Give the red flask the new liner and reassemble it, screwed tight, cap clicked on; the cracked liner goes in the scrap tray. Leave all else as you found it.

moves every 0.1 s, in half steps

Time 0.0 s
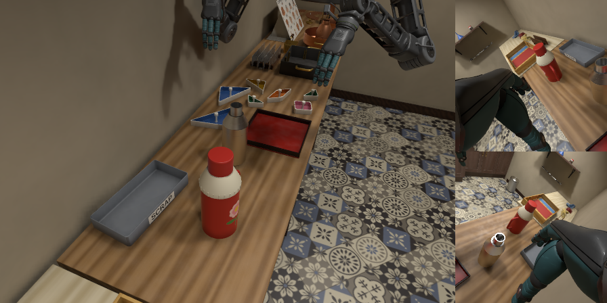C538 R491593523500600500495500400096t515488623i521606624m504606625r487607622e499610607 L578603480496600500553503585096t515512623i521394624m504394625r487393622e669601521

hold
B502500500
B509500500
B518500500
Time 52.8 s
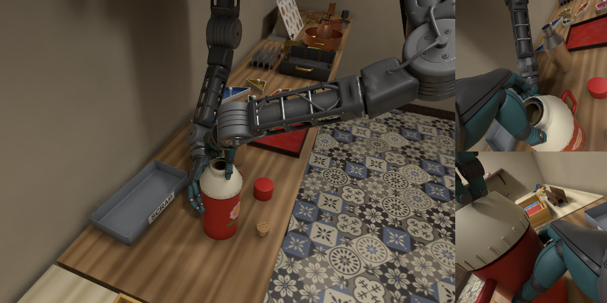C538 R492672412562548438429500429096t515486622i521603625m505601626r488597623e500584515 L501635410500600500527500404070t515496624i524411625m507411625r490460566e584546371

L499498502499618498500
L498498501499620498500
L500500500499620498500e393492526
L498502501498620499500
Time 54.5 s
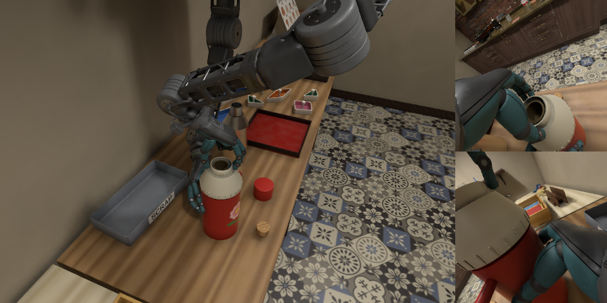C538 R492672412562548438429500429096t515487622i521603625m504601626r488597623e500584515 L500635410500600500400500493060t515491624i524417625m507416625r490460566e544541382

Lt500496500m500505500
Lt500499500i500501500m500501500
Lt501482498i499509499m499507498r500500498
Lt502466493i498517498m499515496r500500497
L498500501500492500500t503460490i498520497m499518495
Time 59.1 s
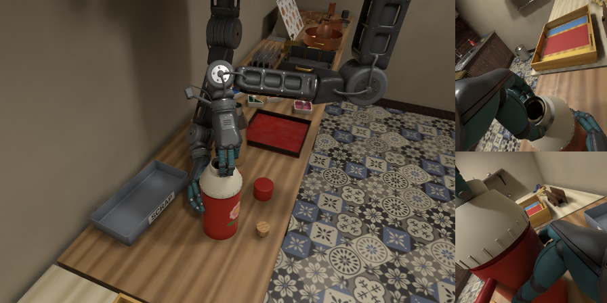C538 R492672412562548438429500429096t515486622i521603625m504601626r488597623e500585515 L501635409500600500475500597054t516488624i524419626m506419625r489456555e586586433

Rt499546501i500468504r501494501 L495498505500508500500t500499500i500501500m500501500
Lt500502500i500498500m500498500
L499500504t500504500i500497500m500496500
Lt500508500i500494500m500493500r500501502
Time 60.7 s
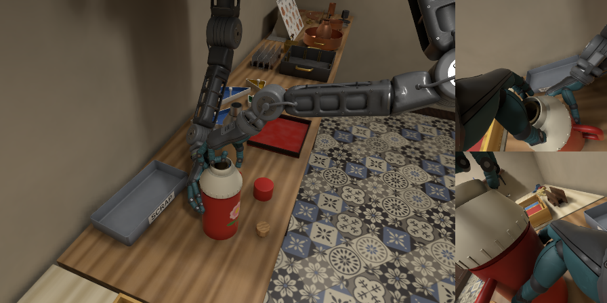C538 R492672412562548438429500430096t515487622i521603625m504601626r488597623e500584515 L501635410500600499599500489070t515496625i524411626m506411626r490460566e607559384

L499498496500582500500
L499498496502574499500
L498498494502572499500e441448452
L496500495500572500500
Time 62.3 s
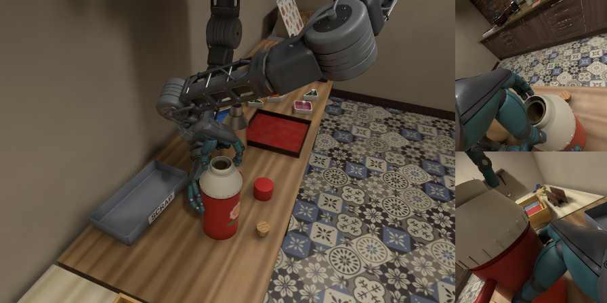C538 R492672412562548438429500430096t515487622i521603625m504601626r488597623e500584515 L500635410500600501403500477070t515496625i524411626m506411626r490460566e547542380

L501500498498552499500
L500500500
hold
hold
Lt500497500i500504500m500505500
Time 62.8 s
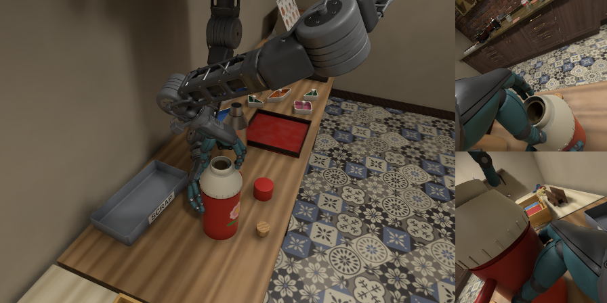C538 R492672412562548438429500430096t515487622i521603625m504601626r488597623e500584515 L500635410500600500400500493070t515496625i524411626m506411626r490460566e544541381

Lt500489500i500511500m500511500
Lt500498500i500501500m500503500
Lt500492500i500503500m500504499r500500499
Lm500503499r500500498
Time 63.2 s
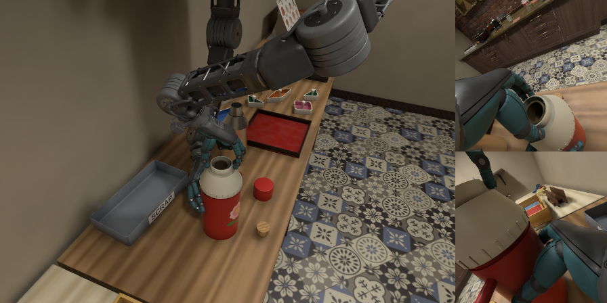C538 R492672412562548438429500430096t515487622i521603625m504601626r488597623e500584515 L500635410500600500400500492059t515490625i524416626m506416626r490460566e544541381

Li500504499m500504499r500500497
L500500500500498500500t501492499i500505499m500504499
L500500500500474500500t501491499i500506500m500505500
L500498500500442500500t501489499i499507500m500506500r500499499
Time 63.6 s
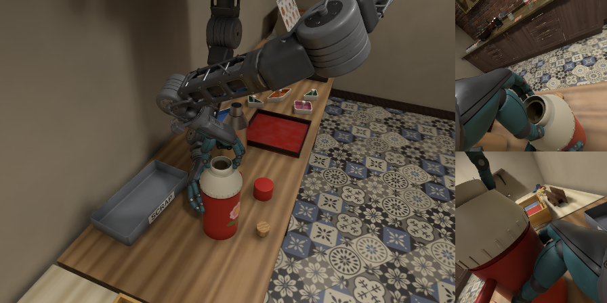C538 R492672412562548438429500430096t515487622i521603625m504601626r488597623e500584515 L500635410500600500401500486054t515487625i524418625m506418625r490460563e545542381

L502498499501412502500t501488499i499508500m500507500e544510478
L502500499501392502500t501486498i499508499m500508498
L502500499501384502500t501484498i499508499r500500499
L502500499502382501500t502483497i499508499e591512468
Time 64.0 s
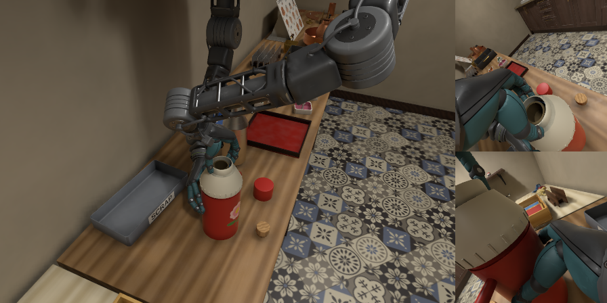C538 R492672412562548438429500429096t515487622i521603625m505601626r488597623e500585515 L500635410500600499435500424053t514488624i524419625m507420625r490459562e557545376

L502500499502382501500t503481497m499507499r500500498
L502500499501382502500t503479497i499508499m499508499
L502500501501384502500t503479497i499509499e606496479
L504500501501386502500t504478496i499510499m500509498r500499499
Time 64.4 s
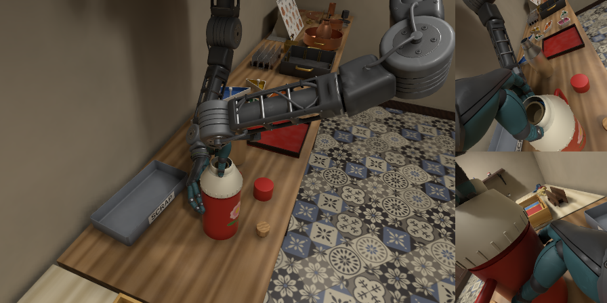C538 R492672412562548438429500429096t515487622i521603625m505601626r488597623e500585515 L500635409501600499514499401053t514488624i524419625m506420625r490459560e577545371

L504500501501396502500t504476496i499511499m500510498r500499498
L503500503501410502500t504475496
L503500503501422502500t504475496i499512499m500511498r500500498e565512511
L504500505501426502500t504474496i499513499m500512498r500499498
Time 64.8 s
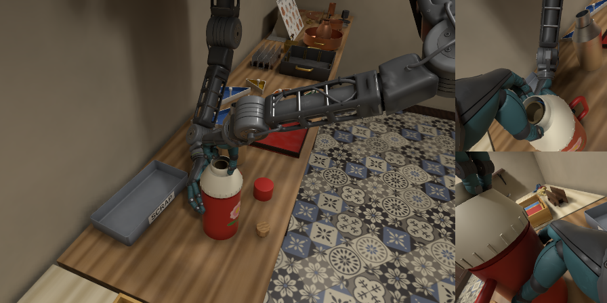C538 R492672412562548438429500429096t515486622i521603625m505601626r488597623e500585515 L500634409501600500573499432053t514487624i524419625m506420625r490458558e593545370

L504500505501430502500t504476496i499512499m500511498
L502500506501432502500t504477497
L502500508500428500500t505479497i499511499m500510498r500500499
L502500508500420500500t505480497i499510499
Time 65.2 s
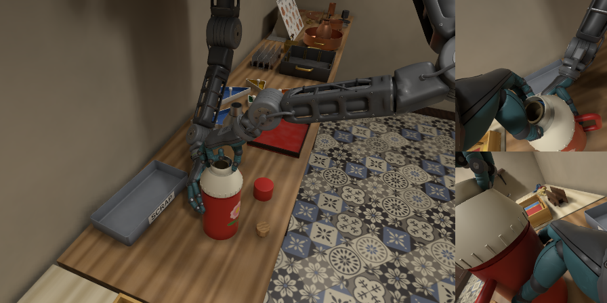C538 R492672412562548438429500429096t515486622i521603625m505601626r488597623e500585515 L501634409501600500597499477053t513487624i524419625m506420625r490457557e603552376

L500500506501412502500t505481497m500509498
L500500506499400502500
L500500506498388501500t505479497m500510498
L500498506500382500500
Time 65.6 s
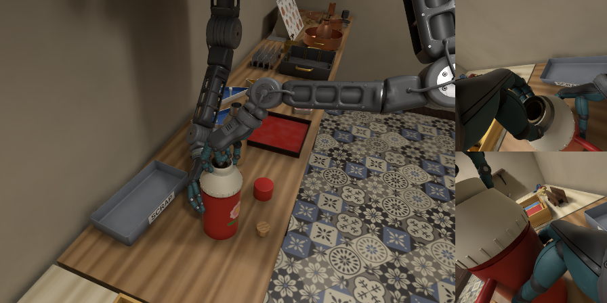C538 R492672412562548438429500429096t515486622i521603625m505601626r488597623e500585515 L501634409500600500589500546053t514487624i524419625m506420625r490457556e608568394

L500496506500382500500t505477496i499512498m500511497
L499496504498382501500e437568615
L497494505498384501500t503476496
L497492505498396501500
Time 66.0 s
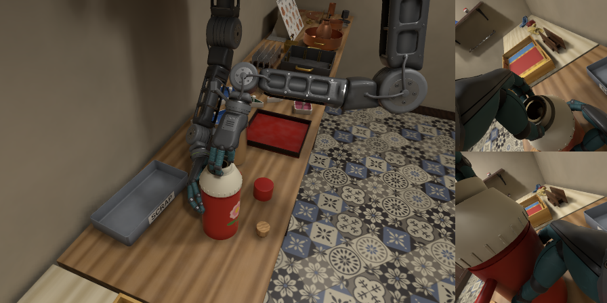C538 R492672412562548438429500429096t515487622i521603625m505601626r488597623e500585515 L501634409499600501524500597053t516487624i524419625m506420625r490457556e597582418

L497492505499416498500e427522574
L501494502499448498500t501477496i499512499m500510498e452510538
hold
hold
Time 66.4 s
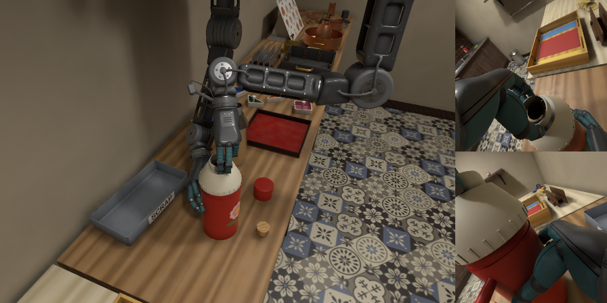C538 R492672412562548438429500429096t515487622i521603625m505601626r488597623e500585515 L501633409500600500483500599053t516487624i524419625m506420625r490457556e588585428

Ri500467504r499494501
hold
hold
L500478500500516500500
L500452500500536500500t500477496
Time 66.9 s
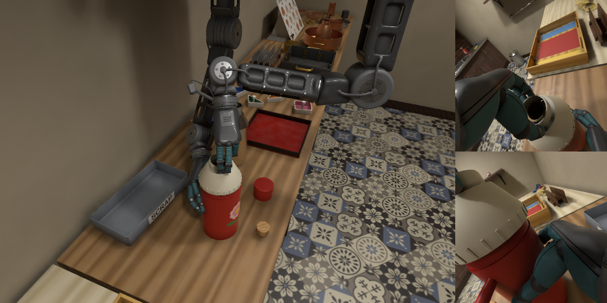C538 R492672412562548438429500429096t515487622i521603625m505601626r487597623e500585515 L501631409500600500488500599053t516487624i524419625m506420625r490457556e588585427

L502424499500552500500
L500410500499556498500
L498414492499548498500e524482444
L495430483500536500500e513482449
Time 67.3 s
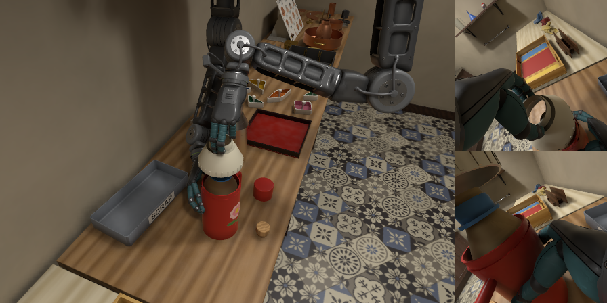C538 R492672412562548438429500429096t515487622i521603625m505601626r487597623e500585515 L501614409500600500524500597053t515487624i524419625m506420625r490457556e595582416

L489456460500524500500
L480482435500518500500t500478497
L471514412500516500500
L469540403501514502500
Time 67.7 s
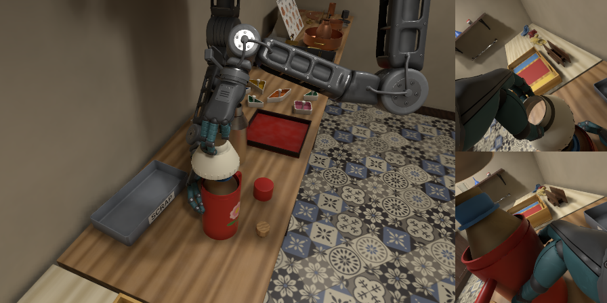C538 R492672412562548438429500430096t515487622i521603625m505601626r487597623e500585515 L497610396500600500539500592053t514487624i524419625m506420625r490457556e595578407

L470562407501510502500
L474576414500506500500e491488474
L477590425500504500500e484492481
L480600435501504502500e481498493
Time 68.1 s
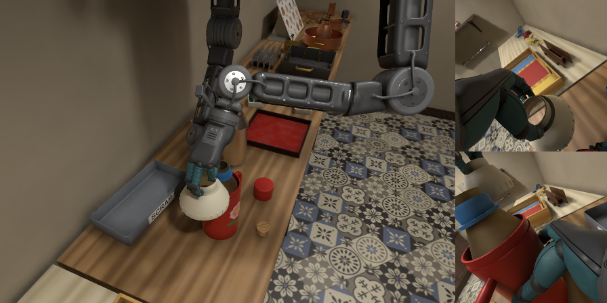C538 R492672412562548438429500430096t515486622i521603625m505601626r487597623e500585515 L491625378501600500545500589053t514487624i524419625m506420625r490457556e593576402

Rm499478499r501495500 L484608450501504502500e478504502
L486612458t502477496i499511499e471506506
L488616466498502501500e462506513
L491618474e455508517
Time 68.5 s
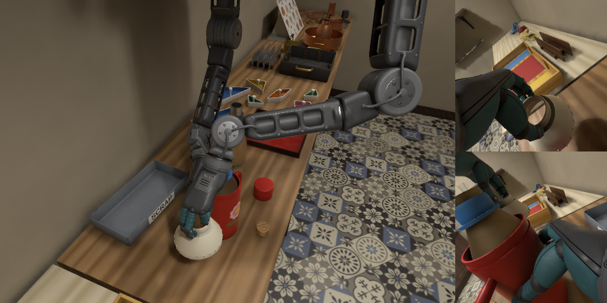C538 R492672412562548438429500429096t515487622i521603625m504601626r488597623e500585515 L488648369500600501547499588053t514487624i524419625m506420625r490457556e587577403

Rr500494501 L495618481e450508520
L497616488e442506522
L496604495
L498588499
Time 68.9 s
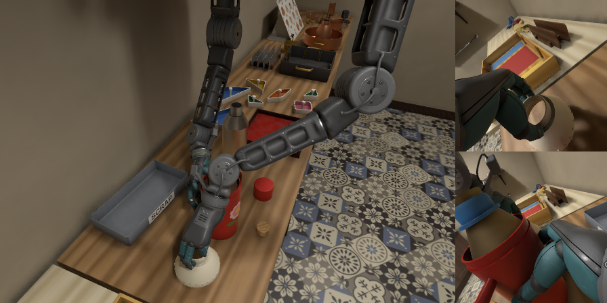C538 R492672412562548438429500429096t515487622i521603625m504601626r488597623e500585515 L487672366500600500547500588053t514487624i524419625m506420625r490457556e574578407

L501564502t503478497
L502544501
L500522500
hold
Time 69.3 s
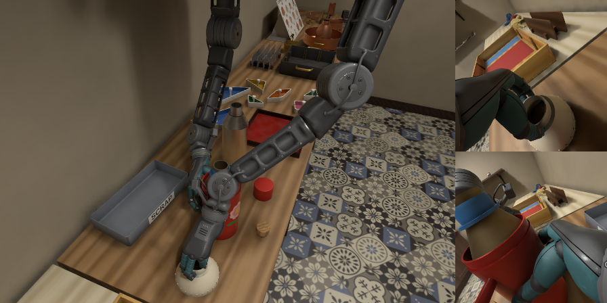C538 R492672412562548438429500429096t515487622i521603625m504601626r488597623e500585515 L486682366500600500547500588053t515487624i524419625m506420625r490457556e566577410

L502502501
hold
L500500500
hold
hold
hold
L500500500
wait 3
Lt501479497m500510498
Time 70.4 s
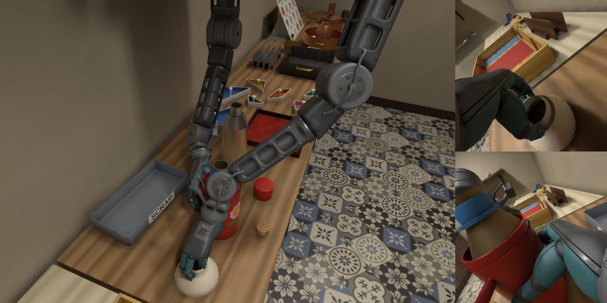C538 R492672412562548438429500429096t515487622i521603625m504601626r488597623e500585515 L486682366500600500547500588053t515487624i524419625m506420625r490457556e566577410

L502502501500496500500t500490499i499505500m500505499
L503504503501494502500t500501500i500499500m500499500
Lt500502500i500498500m500498500
Lt500504500i500496500m500496500
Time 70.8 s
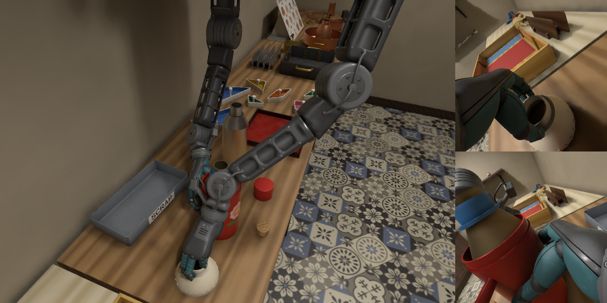C538 R492672412562548438429500429096t515487622i521603625m504601626r488597623e500585515 L486682366499600501545500589057t515489624i524417625m506419625r490457556e566577410

Lt500511500i500489500m500488500r500501503
L502498499t500511500m500486500r500502506
L502478499t500507500i500494500m500486501r500503507
L500450500i500499500m500497500r500501505
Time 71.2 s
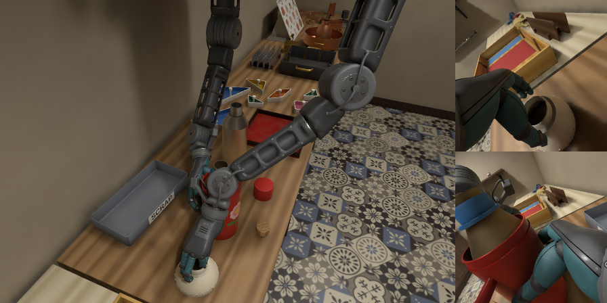C538 R492672412562548438429500429096t515487622i521603625m504601626r488597623e500585515 L487679366499600501545500589080t515500625i524407626m506404625r490460563e568578410

L502422506500504500500m500502500r500500504
L504402515499510498500t500499500
L512394528499518498500r500500502e585494470
L514394542500528500500
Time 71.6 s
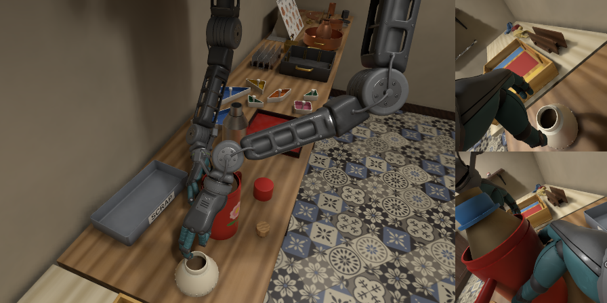C538 R492672412562548438429500429096t515487622i521603625m504601626r488597623e500585515 L488658370500600500553500585078t515499625i524407626m506407625r490460566e583578406

L519400555500538500500
L521408569500544500500
L526416578501550498500
L528424586501556498500
